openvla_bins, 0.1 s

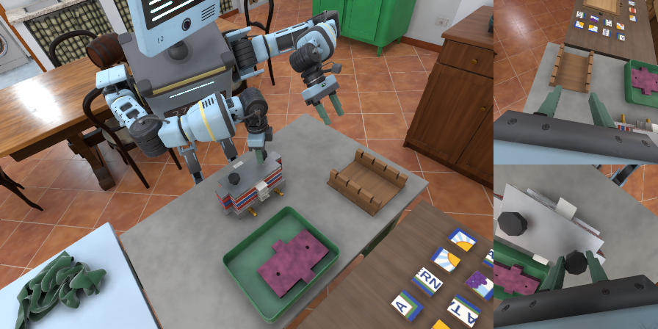R 49 -31 909, 15 67 73, 15 -74 65, 39. L 284 -156 882, 50 85 18, -78 53 -33, 52. Base. Camera 810, -14 -66 -73

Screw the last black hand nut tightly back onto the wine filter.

128 130 130 128 128 128 81 128 128 128 128 128 128 120 128 128 128
